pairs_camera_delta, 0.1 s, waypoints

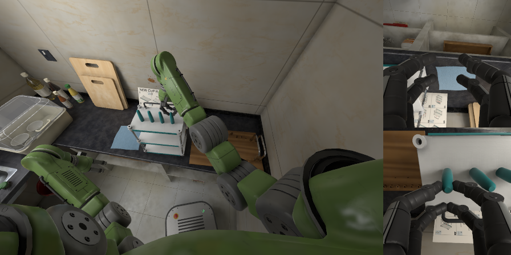R -106 -88 683, -1 58 81, -100 -7 4, 10, tips 18 -12 146, 18 14 146, -18 5 144, -18 -6 144. L -485 200 658, 2 38 92, -99 -9 6, 32, tips 18 24 146, 18 -24 147, -18 -24 146, -18 24 146. Base. Camera 900, 0 -58 -81

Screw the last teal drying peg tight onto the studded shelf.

R: position x=+10 y=+5 z=-3 rotation rx=+0.0 ry=+25.3 rz=+35.2 grip=-10 thumb thumb_x=+0 thumb_y=+12 thumb_z=-5 index index_x=+0 index_y=-19 index_z=-8 middle middle_x=+0 middle_y=-12 middle_z=-6 ring ring_x=+0 ring_y=+12 ring_z=-5 | L: position x=+0 y=-1 z=+0 rotation rx=+0.2 ry=-0.2 rz=+0.1 thumb thumb_x=+0 thumb_y=+0 thumb_z=+0 index index_x=+0 index_y=+0 index_z=+0 middle middle_x=+0 middle_y=+0 middle_z=+0 ring ring_x=+0 ring_y=-1 ring_z=+0 | base forward=+0 left=-1 turn_left=+0.0
